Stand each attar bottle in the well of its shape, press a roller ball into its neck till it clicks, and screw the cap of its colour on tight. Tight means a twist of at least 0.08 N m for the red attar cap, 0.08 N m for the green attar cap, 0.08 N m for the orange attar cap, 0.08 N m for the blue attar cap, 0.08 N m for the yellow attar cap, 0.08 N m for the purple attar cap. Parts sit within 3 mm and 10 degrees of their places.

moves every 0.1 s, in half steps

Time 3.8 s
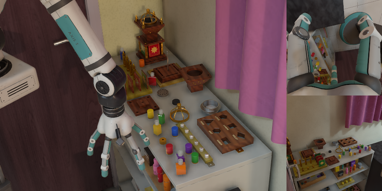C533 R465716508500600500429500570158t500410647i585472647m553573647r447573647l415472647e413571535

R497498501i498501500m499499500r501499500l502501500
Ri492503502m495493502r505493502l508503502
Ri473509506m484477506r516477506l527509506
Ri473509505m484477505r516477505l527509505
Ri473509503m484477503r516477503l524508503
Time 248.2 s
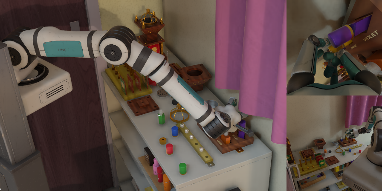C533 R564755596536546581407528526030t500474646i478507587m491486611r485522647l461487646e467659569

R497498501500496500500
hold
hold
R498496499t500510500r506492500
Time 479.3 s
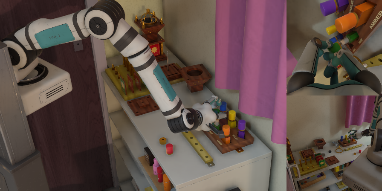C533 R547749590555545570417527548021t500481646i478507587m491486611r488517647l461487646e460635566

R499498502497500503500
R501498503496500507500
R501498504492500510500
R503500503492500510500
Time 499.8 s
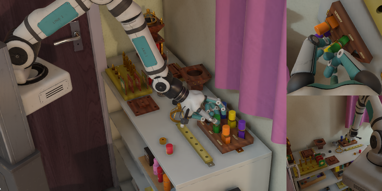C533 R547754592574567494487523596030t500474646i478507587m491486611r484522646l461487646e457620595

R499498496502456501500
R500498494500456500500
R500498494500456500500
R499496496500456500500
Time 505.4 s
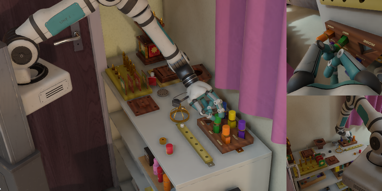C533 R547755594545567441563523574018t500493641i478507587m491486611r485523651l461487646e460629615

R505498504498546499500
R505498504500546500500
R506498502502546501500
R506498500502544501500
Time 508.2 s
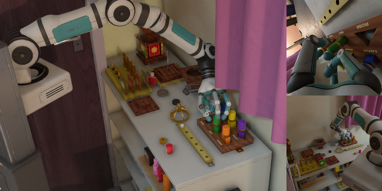C533 R548755595508569428592523532031t500473647i478507587m491486611r484522647l461487646e466648618

R491496495494452498500
R491496495497446497500
R491496495499444497500
R491496495500444500500
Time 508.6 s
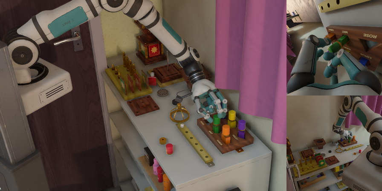C533 R547755594536566435573523564031t500473647i478507587m491486611r484522647l461487646e462634617

R492498493500446500500
R492496493500446500500
R494498494500448500500
R496498492500450500500
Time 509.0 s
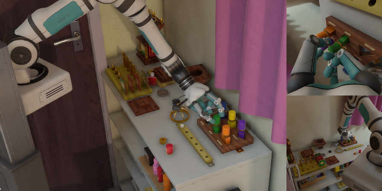C533 R547754593559567454542523588031t500473647i478507587m491486611r484522647l461487646e459625611

R496498492500454500500
R496496492501456498500
R497498495503456499500
R498498493500456500500
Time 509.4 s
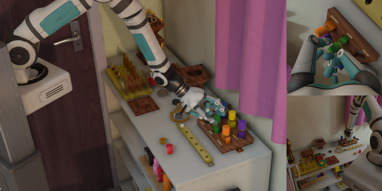C533 R547755593571567476511523597031t500473647i478507587m491486611r484522647l461487646e458621603

R498498493500456500500
R498498493500456500500
R500496494500456500500
R499498496501456498500
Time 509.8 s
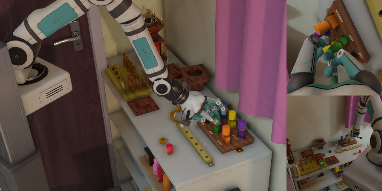C533 R547754592574567499480523595031t500473647i478507587m491486611r484522647l461487646e457620593

R499498496501456498500
R499498496500456500500
R500496494500456500500
R500498494502456501500
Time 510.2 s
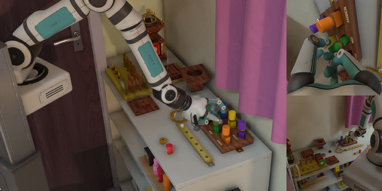C533 R547754591571567523451523584031t500473647i478507587m491486611r484522647l461487646e457622584

R502498494502456501500
R501498496500454500500
R501498496500450500500
R504496495501446498500
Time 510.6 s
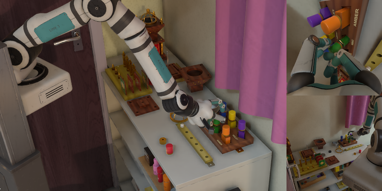C533 R548754591559567546426523563031t500473647i478507587m491486611r484522647l461487646e458626576

R502498494500444500500
R501498496500444500500
R501498496500450500500
R501500498500462500500
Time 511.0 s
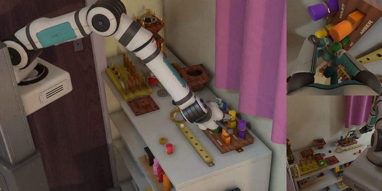C533 R548754590537567565407523529031t500473647i478507587m491486611r484522647l461487646e461636570

R500498500500478500500
R497498501500490500500
hold
R498496499
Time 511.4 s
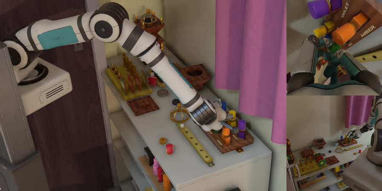C533 R548755590529567569404522519031t500473647i478507587m491486611r484522647l461487646e463639569

R500496500t500502500r501498500
Rt500510500r506492500
Rt500510500
hold
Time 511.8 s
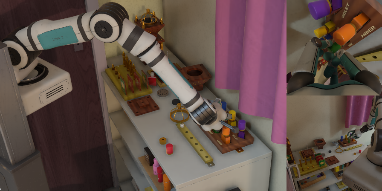C533 R548755590529567569404522519022t500480647i478507587m491486611r487517648l461487646e463639569

Rt500506499r505494498
Rt500508497r507490496
Rt500511496r509487494
Rt500512494r509486493
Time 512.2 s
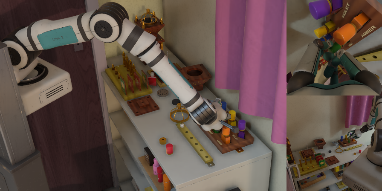C533 R548754590529567569404522519021t500482648i478507587m491486611r488517649l461487646e463639569

Rt500513493r510484491
Rt500514491r509482490
hold
hold
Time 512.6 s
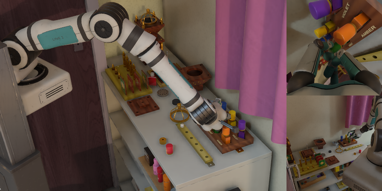C533 R548754590529567569404522519020t500484647i478507587m491486611r488518649l461487646e463639569

hold
R496498501498510499500
R494498500498520499500
R492498504501532498500
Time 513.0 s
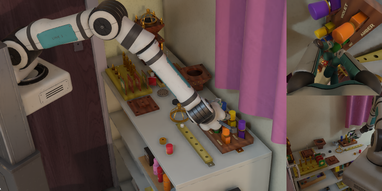C533 R548754590534567566406522526020t500484647i478507587m491486611r488518649l461487646e462637570

R492498504501542498500
R492500504498544499500
R492500504498544499500
R492498506498546499500
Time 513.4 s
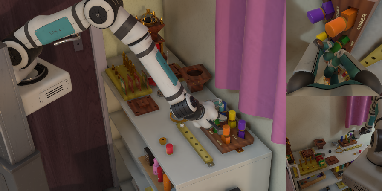C533 R548755591554567552419523554020t500484646i478507587m491486611r488518649l461487646e459628574

R492498506498546499500
R492500506500544500500
R494500506500544500500
R494498506498544499500
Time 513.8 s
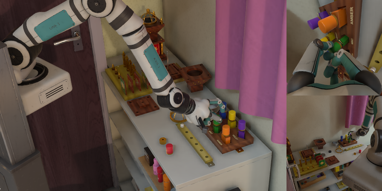C533 R547755591567567531441523578020t500484647i478507587m491486611r488517649l461487646e458623581

R494498506498544499500
R496498507500544500500
R498500506500544500500
R498500506500544500500
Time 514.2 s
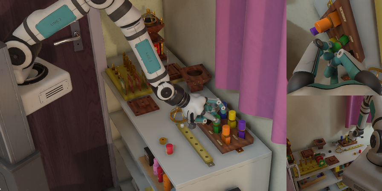C533 R547755592574567508469523592020t500484647i478507587m491486611r488517649l461487646e457620590

R498498506498544499500
R498498506498544499500
R498500506498544499500
R500500506501544498500
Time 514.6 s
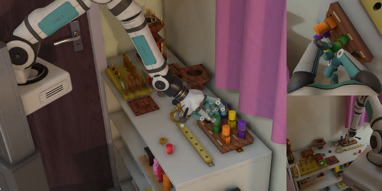C533 R546755593572567484500524597020t500484647i478507587m491486611r488517649l461487646e457621600

R501500504501544498500
R501498504498544499500
R501498504498546499500
R503498505500546500500
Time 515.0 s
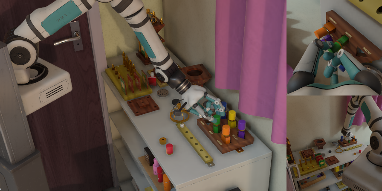C533 R547755593564567461531523592020t500484646i478507587m491486611r488517649l461487646e458624609

R503500505500546500500
R503500503500546500500
R501500503500546500500
R503498503500546500500
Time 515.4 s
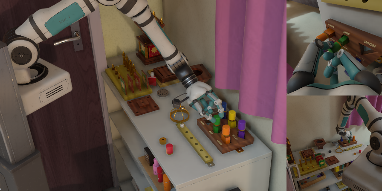C533 R547755594547567443560523577020t500484646i478507587m491486611r488517649l461487646e460630615

R503498503500546500500
R503500503500546500500
R503500503500546500500
R504498501502546501500
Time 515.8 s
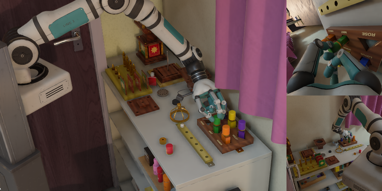C533 R548755594525567430582523552020t500484646i478507587m491486611r488517649l461487646e463640618

R504498501504546501500
R502498501506540502500
R502498501504530501500
R500498500502520501500
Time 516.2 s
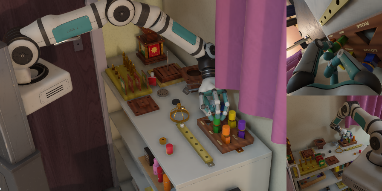C533 R548755595504569428594523527020t500484646i478507587m491486611r488517649l461487646e467650618

hold
hold
hold
Rt500485499r498503500
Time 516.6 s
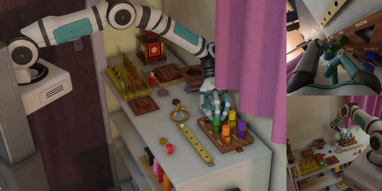C533 R548755595501570428594523523020t500484646i478507587m491486611r487517649l461487646e467652618

Rt500487497r497505500
Rt500487497r496506501
R499496497t500493500r498503501
Rt500500502r501499500
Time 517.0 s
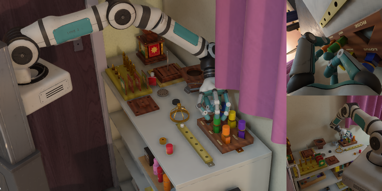C533 R548755595501570428594523523034t500469644i478507587m491486611r484522650l461487646e467652618

Rt500503503r501499499
Rt500504502r500499498
Rt500503501r500500498
hold
hold
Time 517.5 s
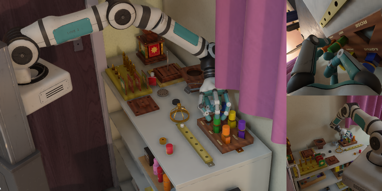C533 R548755595501570428594523523030t500473647i478507587m491486611r485520648l461487646e467652618

R496498499498488499500
R494498498496474499500
R492496497497462497500
R491496497495452496500
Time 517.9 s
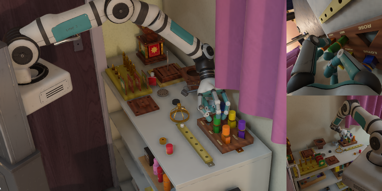C533 R548755594514568428589523539030t500474647i478507587m491486611r485521647l461487646e465645618

R489496496497446497500r499501499
R491496497499444497500
R492496493500444500500
R492498493500446500500
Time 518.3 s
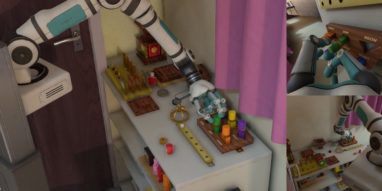C533 R547754594543566439566523571030t500474647i478507587m491486611r484521646l461487646e461632616

R492498493500446500500
R494498494500446500500
R494498492500450500500
R496498492500454500500
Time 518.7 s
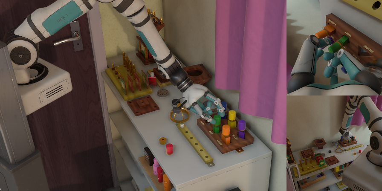C533 R546755593563567459534523591030t500474647i478507587m491486611r484522646l461487646e458624609

R498498493501456498500
R498498493503456499500
R498496493500456500500
R498496493500456500500
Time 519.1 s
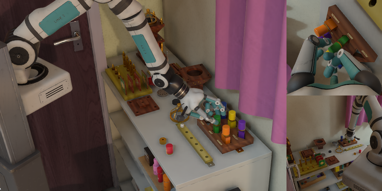C533 R547754592572567482504523597031t500474647i478507587m491486611r484522646l461487646e457621600

R499498496500456500500
R499498496500456500500
R500498494501456498500
R498498493501456498500
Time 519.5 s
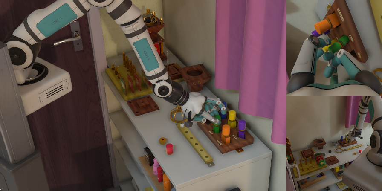C533 R547754592574567505473523593031t500474647i478507587m491486611r484522646l461487646e457620591

R499498496500456500500
R501496496500456500500
R500498494500456500500
R500498494502456501500
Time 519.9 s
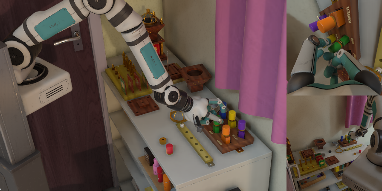C533 R547754591569567529445523580031t500474647i478507587m491486611r484522646l461487646e457622582

R501498496502454501500
R501498496500450500500
R504496495500446500500
R504498495500444500500
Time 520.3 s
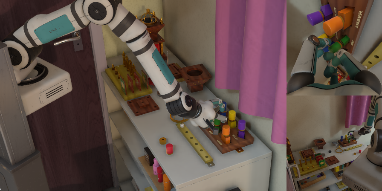C533 R548754591554567552420522555031t500474647i478507587m491486611r484522646l461487646e459628574

R502498494500444500500
R501500498500450500500
R501498498500462500500
R500498500500478500500
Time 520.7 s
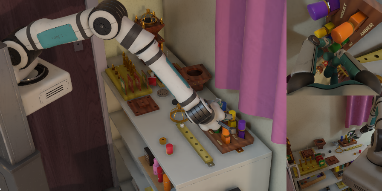C533 R548755590532567567405522523031t500474647i478507587m491486611r484522646l461487646e462638569

R498498499501490498500
hold
hold
Rt500502500r501498500
Rt500510500r506493500
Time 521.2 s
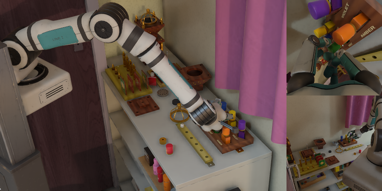C533 R548755590530566569404522519030t500474647i478507587m491486611r484521646l461487646e463640569

Rr506493500
Rr505493500
Rt500505499r504493499
Rt500507498r506490497
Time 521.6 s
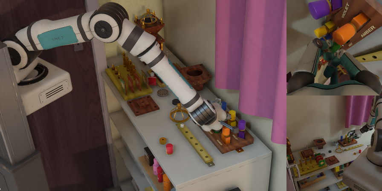C533 R548755590530566569405523519022t500481648i478507587m491486611r488517648l461487646e462639569

Rt500510496r507488496
Rt500513494r508486494
Rt500514492r509484491
Rt500515490r509483490
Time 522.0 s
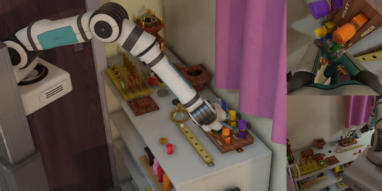C533 R548754590530566569405522519020t500483647i478507587m491486611r488517650l461487646e462639569

hold
hold
hold
R496498501498510499500
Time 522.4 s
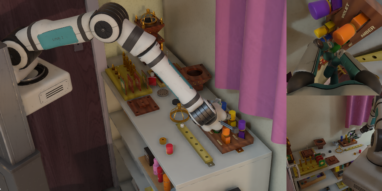C533 R548755590530566568405522520020t500485645i478507587m491486611r487518650l461487646e463640569

R495498503498520499500
R494496504500532500500
R492498506500542500500
R492498506498544499500
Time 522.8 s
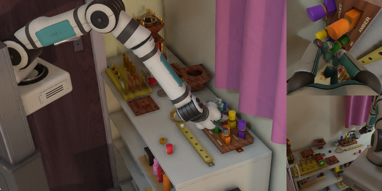C533 R548754591546567558413522544020t500485645i478507587m491486611r488518650l461487646e460632571

R492498506498544499500
R494498506498546499500
R494498506498546499500
R494498504500544500500
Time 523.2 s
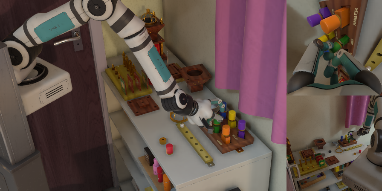C533 R547754591563567539432523570019t500485645i478507587m491486611r488518650l461487646e458625577

R494498504500544500500
R496498507498544499500
R496498507498544499500
R496498505500544500500
